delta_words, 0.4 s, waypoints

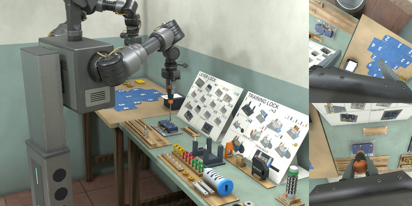R 85 592 1997, 0 100 0, 56 0 -83, 31. L -123 451 2215, 0 100 0, -62 0 78, 110. Base. Camera 1609, 0 31 95, 100 0 0

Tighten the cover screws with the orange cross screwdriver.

R left 1 down 6 cw 10 close 8 L right 0 B500500500
